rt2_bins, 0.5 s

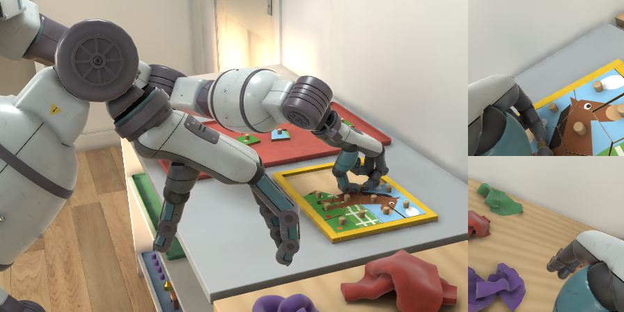R 681 -397 263, 0 0 -100, 100 0 0, 119, tips 21 -14 152, 30 130 154, 6 130 155. L 886 226 12, 3 1 -100, -85 -52 -3, 0, tips 24 -43 133, 27 -70 135, 8 -56 79. Base. Camera 786 -1026 654, -13 90 -41, 99 12 -4

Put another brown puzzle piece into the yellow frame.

0 128 128 128 128 128 128 0 128 128 128 128 128 128 128 128 128 128 128 135 128 128 128 247 127 134 129 127 122 130 128 128 128 128 128 128
